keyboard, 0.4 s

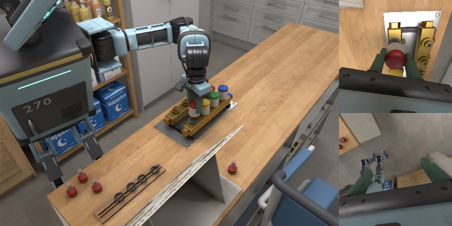R -647 419 370, 0 100 0, -80 0 -59, 110. L 74 626 761, 0 100 0, -54 0 84, 41. Base. Camera 763, -2 65 76, 100 3 0

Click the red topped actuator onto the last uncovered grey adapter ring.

L> f17 s1 x10
